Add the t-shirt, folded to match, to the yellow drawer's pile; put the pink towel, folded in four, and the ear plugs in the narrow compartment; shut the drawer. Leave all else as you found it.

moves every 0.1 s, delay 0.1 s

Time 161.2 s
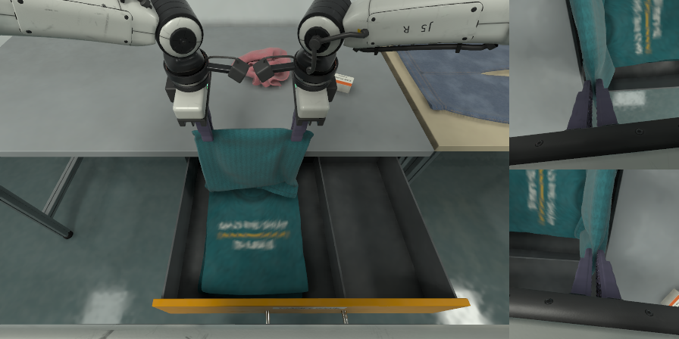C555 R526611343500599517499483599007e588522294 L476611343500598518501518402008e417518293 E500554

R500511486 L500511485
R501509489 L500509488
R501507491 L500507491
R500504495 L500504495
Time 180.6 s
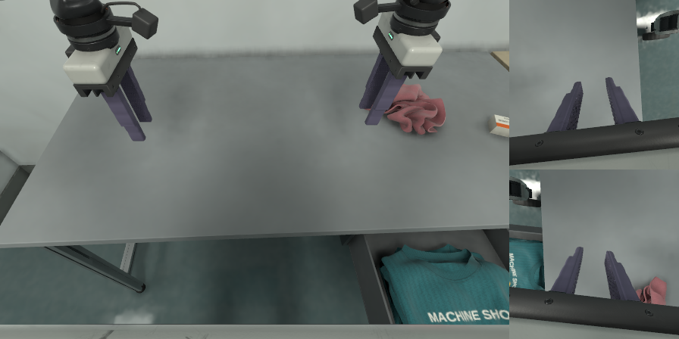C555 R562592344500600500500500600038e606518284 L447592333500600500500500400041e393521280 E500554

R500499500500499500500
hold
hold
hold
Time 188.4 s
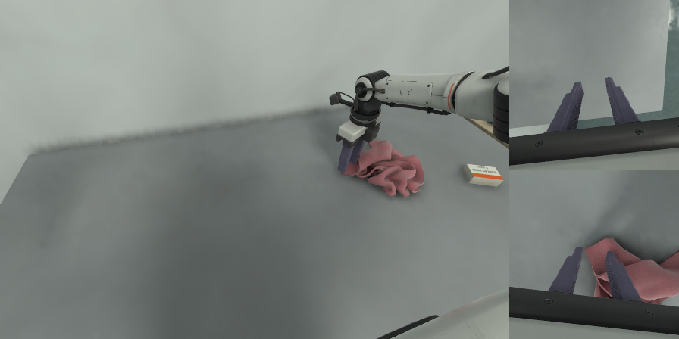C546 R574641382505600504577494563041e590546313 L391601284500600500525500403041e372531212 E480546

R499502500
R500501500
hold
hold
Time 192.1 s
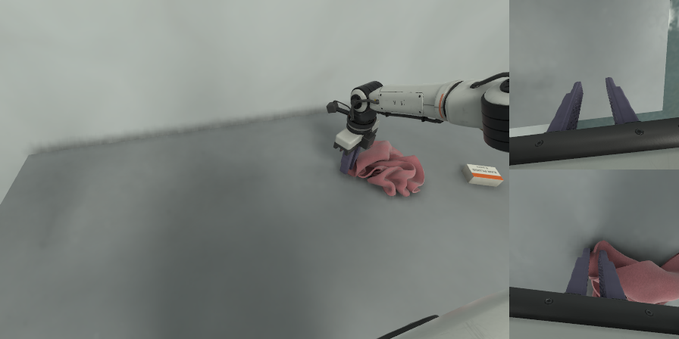C546 R576646384510599509577487562015e589547314 L392601284500600500525500403041e372531212 E480546

R503501501501500498500
R503502502501500499496
R503501502501500499500
R502501501501500498500
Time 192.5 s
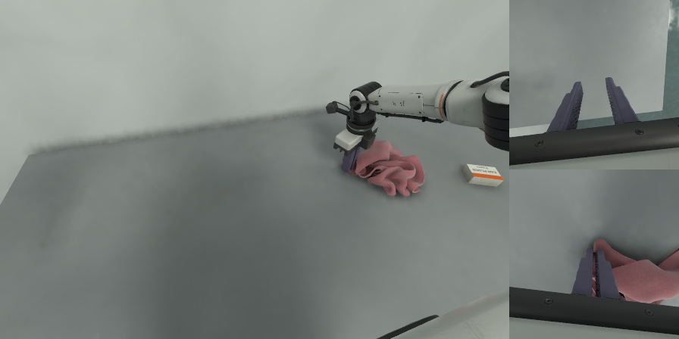C546 R576646385512599510577484562005e589547314 L392601284500600500525500403041e372531212 E480546

hold
hold
R501501500
R501501500500500500495
hold
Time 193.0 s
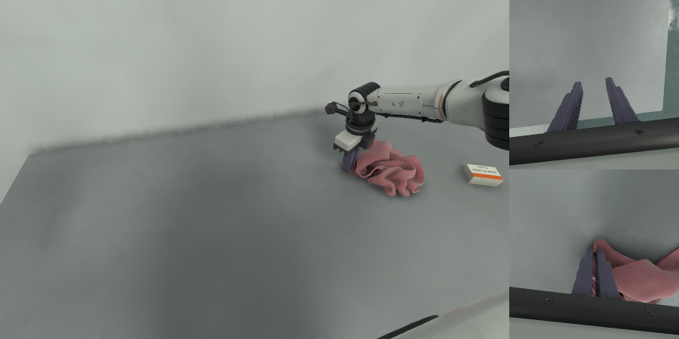C546 R577646385513598511576483562005e589547314 L392601284500600500525500403041e372531212 E480546

hold
hold
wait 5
R500500500
R500497499
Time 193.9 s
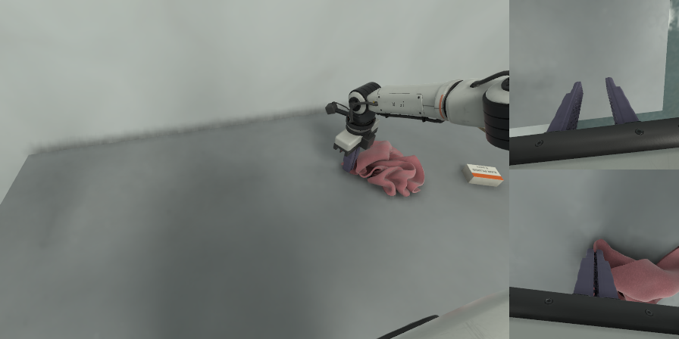C546 R577646385514598511576483562003e589547314 L392601284500600500525500403041e372531212 E480546

R500493499500500501500
R499488499501500502500
R499484498501500502500
R499481497500500502500
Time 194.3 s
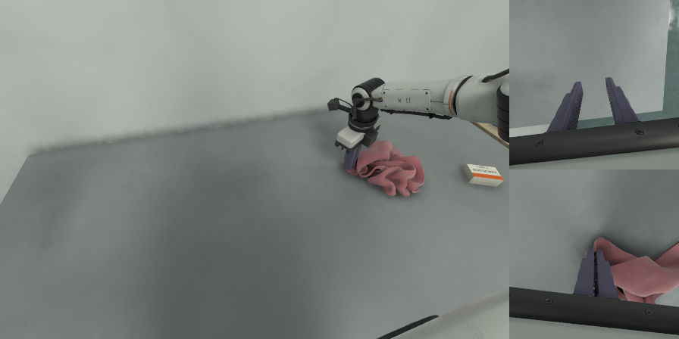C546 R576640384511599512577484562003e593544312 L391601284500600500525500403041e372531212 E480546

R499480497500500502500e510486496
R498478497500499503500e510486495
R498478496500499503500 Le500498499
R497477494501498502500 L500500500
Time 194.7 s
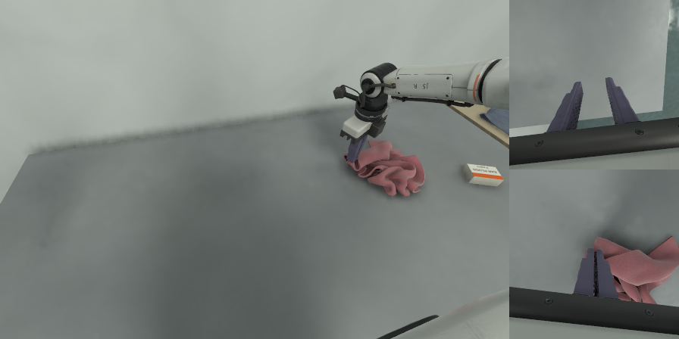C546 R576632383508599512577486563003e598538310 L391600284500600500525500403041e372530212 E480546

R495475493501497502500
R492472491501495502500
R490470489501493501500
R488469486502492501500
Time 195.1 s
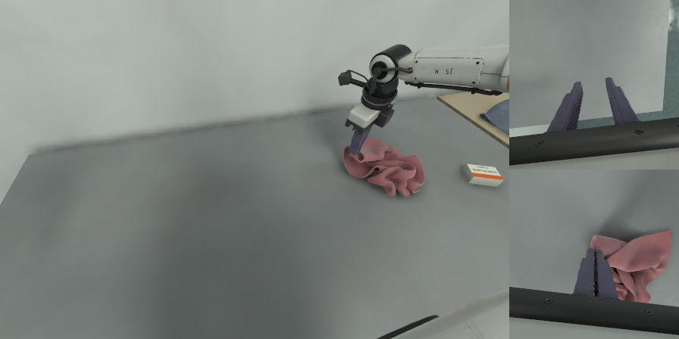C546 R573620379505599515572486568003e605532305 L391601284500600500525500403041e372530212 E480546

R487468485502491501500
R486467484502490501500
R486467484502490501500
R486467485502490501500
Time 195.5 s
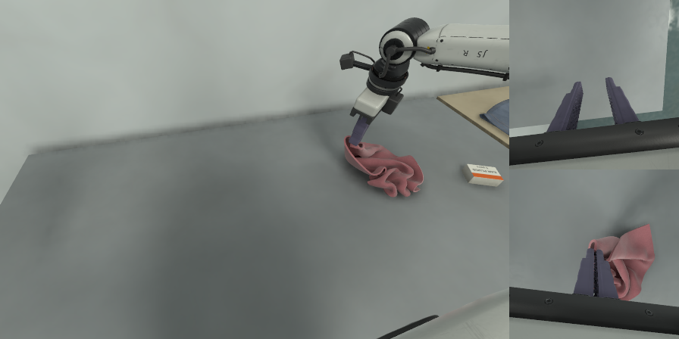C546 R567605372501598520562484577003e612528299 L391601284500600500525500403041e372530212 E480546

R485467484502490501500
R485467484503490501500e508491490
R485468484503490501500
R483469484503490501500
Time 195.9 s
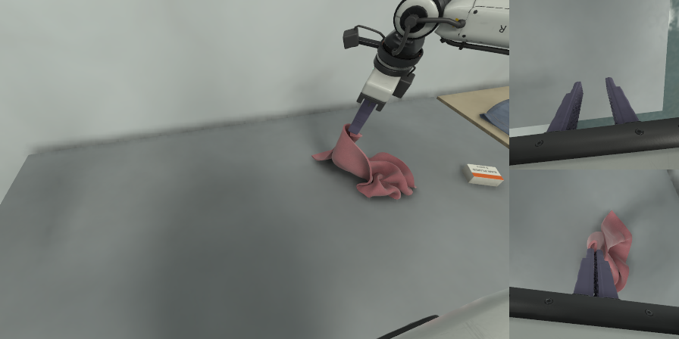C546 R560590365496597525550481584003e616525295 L391601284500600500525500403041e372530212 E480546

R481470484503491501500
R479472483503492501500
R477473483504492501500
R475474483505491501500
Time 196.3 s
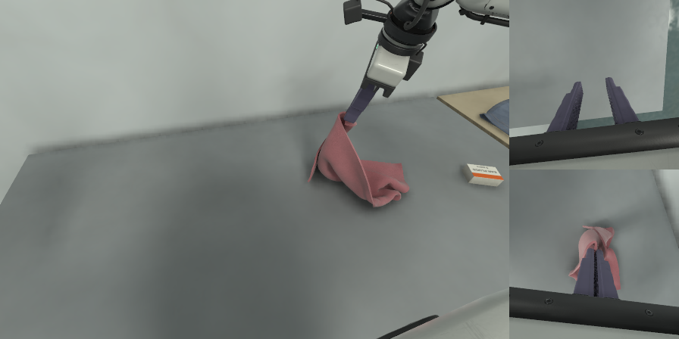C546 R551578357491595530539476589003e617522293 L391600284500600500525500403041e372530212 E480546

R474475483505491501500
R474475483505492501500e496489500
R474475483505492501500e496487499
R474475483505492501500e495487500
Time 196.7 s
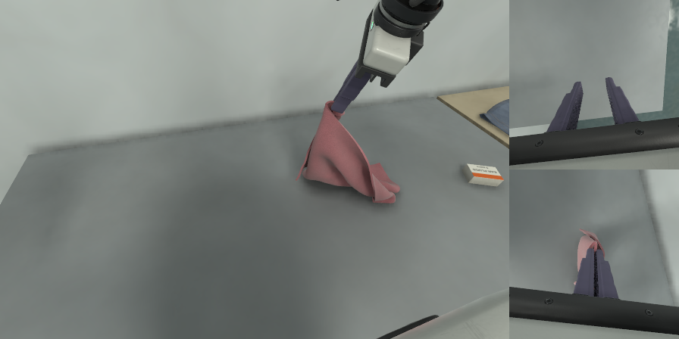C546 R540566350486592536528469591003e615518292 L391600284500600500525500403041e372530212 E480546

R474475483505492502500
R474474483505492502500
R474475482505492501500
R473475482505492501500
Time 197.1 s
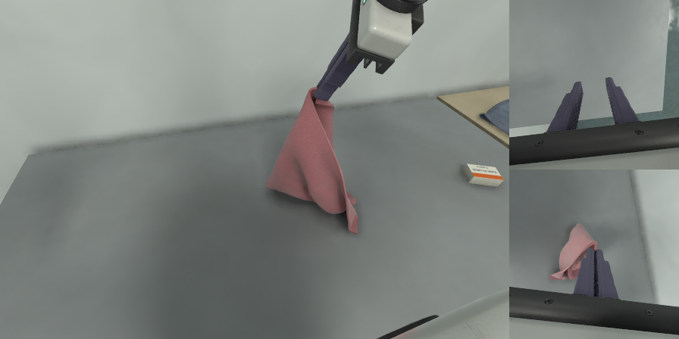C546 R528555342480589541518462591002e612512293 L391601284500600500525500403041e372530212 E480546

R473475483505492502500
R474474483505492502500
R475475483506492501500e489482499
R477477484505493501500e490483498
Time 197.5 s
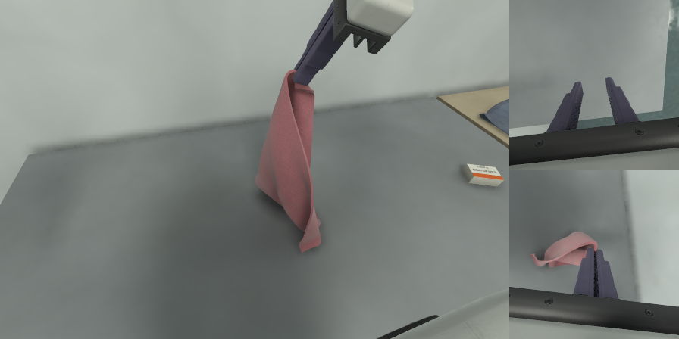C546 R517544334473585545508455589002e607506294 L391601284500600500525500403041e372530212 E480546

R479480486504494501500e490486499
R484485490503495501500
R489489493502496501500
R494493496
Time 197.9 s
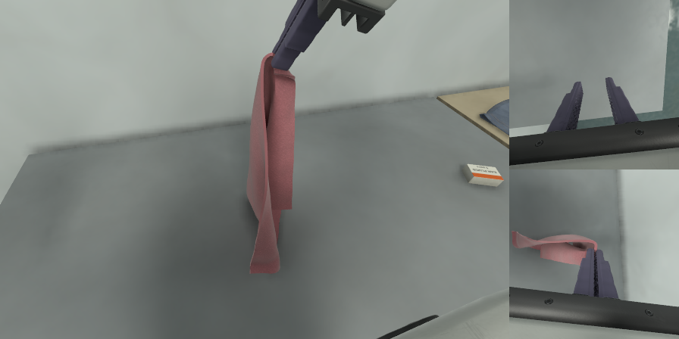C546 R510537330469582547503451587002e604501293 L391601284500600500525500403041e372530212 E480546

R497497498501499500500
R499499499501499500500
hold
hold
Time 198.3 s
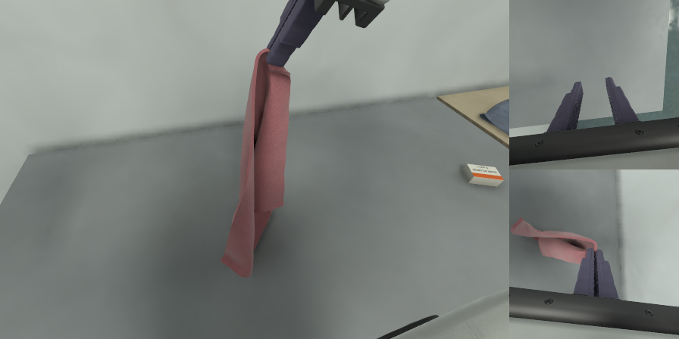C546 R509537329468582547502450587003e603500293 L391601284500600500525500403041e372530212 E480546

hold
E500498
E504490
E510479
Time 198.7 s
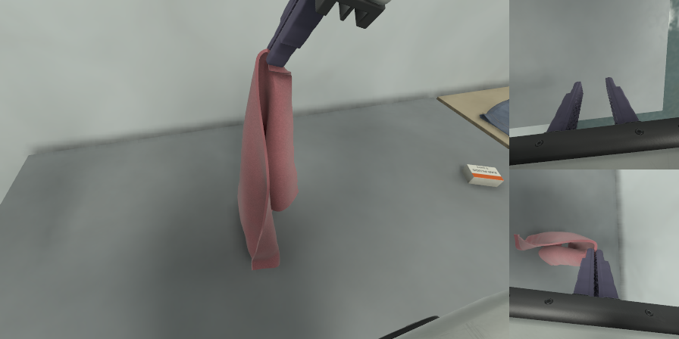C545 R509537329468582548502450587003e604501293 L392601285500600500524500403041e372531212 E480545

E513475
E510481
hold
hold
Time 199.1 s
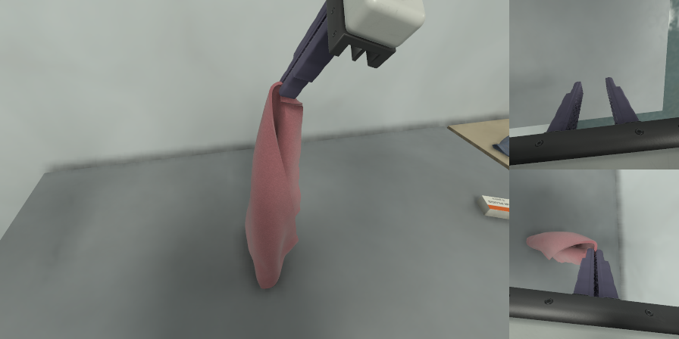C540 R514539328470582549506450587003e606503288 L394603289500600500520500402041e371533217 E483540

hold
hold
hold
hold
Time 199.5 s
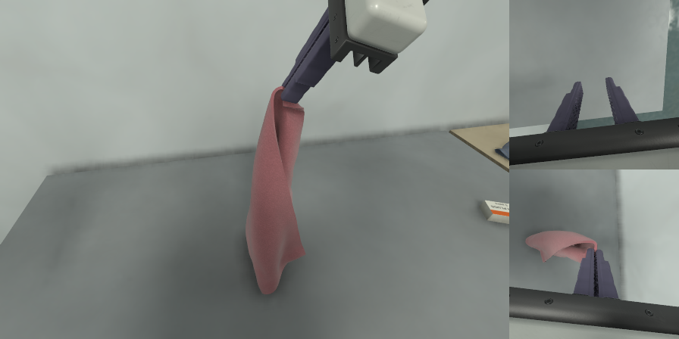C540 R514539328470582549506450587003e607503288 L395603289500600500520500402041e371533218 E483540

hold
hold
hold
hold
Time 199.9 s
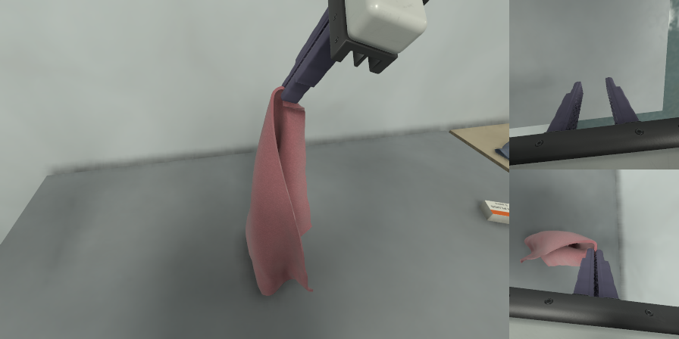C540 R514539328470582549506450587003e607503288 L395603289500600500520500402041e371533218 E483540

hold
hold
hold
hold
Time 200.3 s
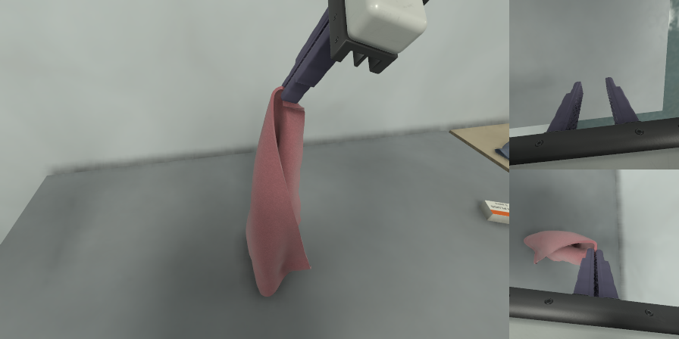C540 R514539328470582549506450587003e607503288 L395603289500600500520500402041e371533218 E483540

hold
hold
hold
hold
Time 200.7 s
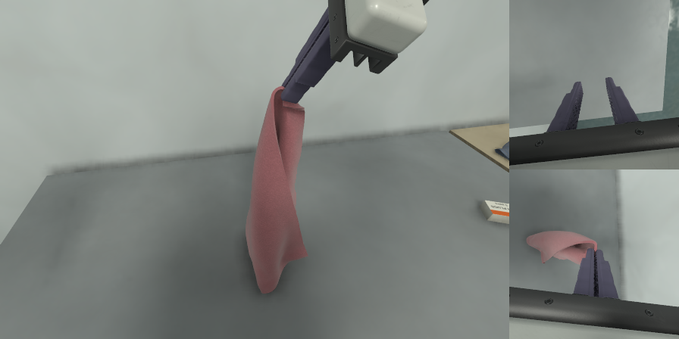C540 R514539328470582549506450587003e607503288 L395603289500600500520500402041e371533218 E483540

hold
hold
hold
hold
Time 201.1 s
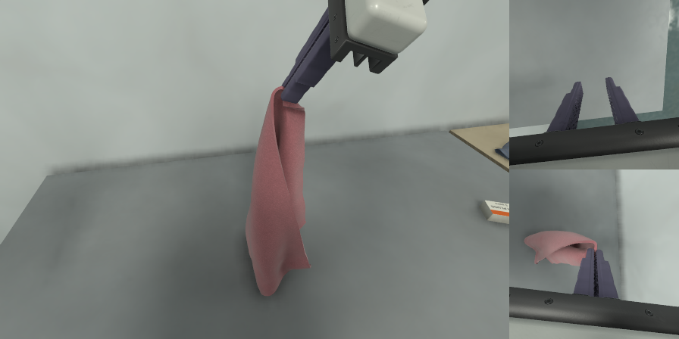C540 R514539328470582549506450587003e607503288 L395603289500600500520500402041e371533218 E483540

hold
hold
hold
hold
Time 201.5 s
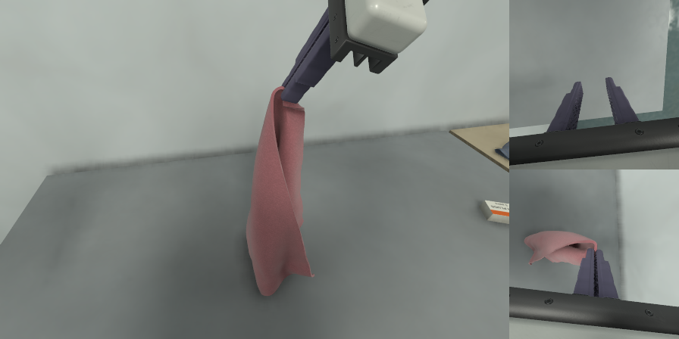C540 R514539328470582549506450587003e607503288 L395603289500600500520500402041e371533218 E483540

hold
hold
hold
hold
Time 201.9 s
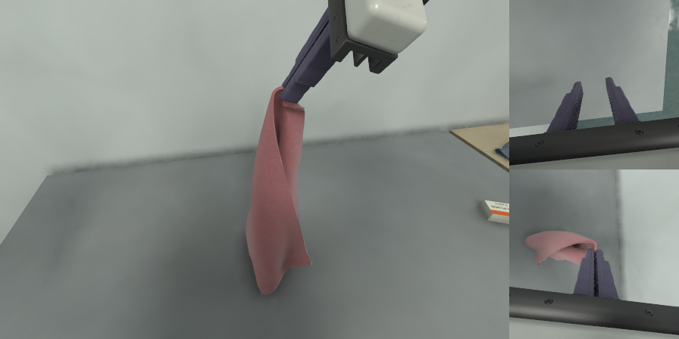C540 R514539328470582549506450587003e607503288 L395603289500600500520500402041e371533218 E483540

hold
hold
hold
hold
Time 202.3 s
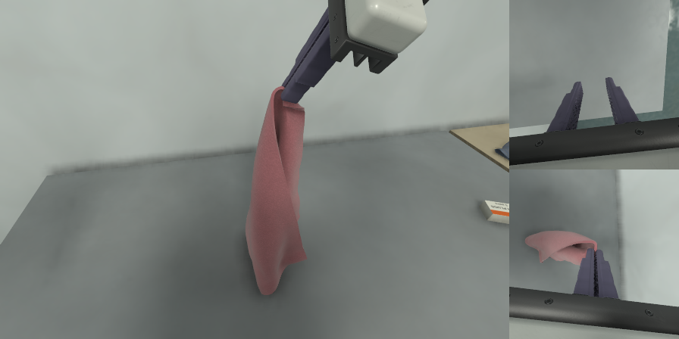C540 R514539328470582549506450587003e607503288 L395603289500600500520500402041e371533218 E483540

hold
hold
hold
hold
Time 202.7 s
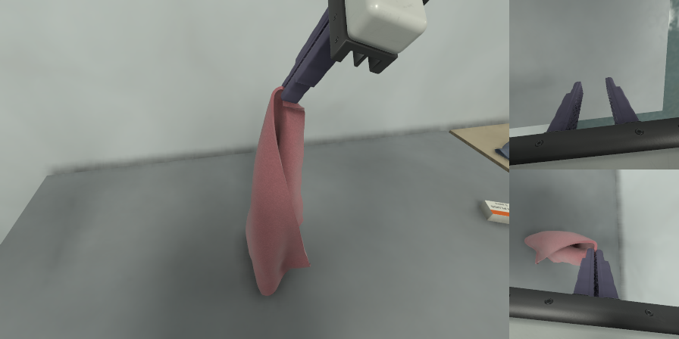C540 R514539328470582549506450587003e607503288 L395603289500600500520500402041e371533218 E483540

hold
hold
hold
hold
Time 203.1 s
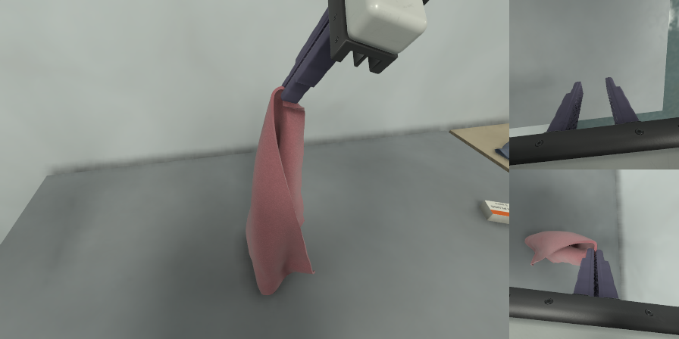C540 R514539328470582549506450587003e607503288 L395603289500600500520500402041e371533218 E483540

hold
hold
hold
hold
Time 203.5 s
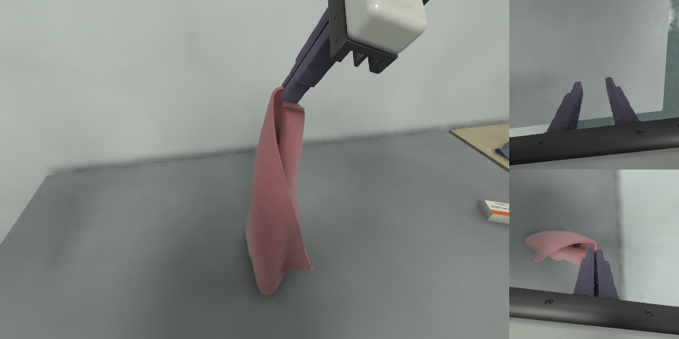C540 R514539328470582549506450587003e607503288 L395603289500600500520500402041e371533218 E483540

hold
hold
hold
hold
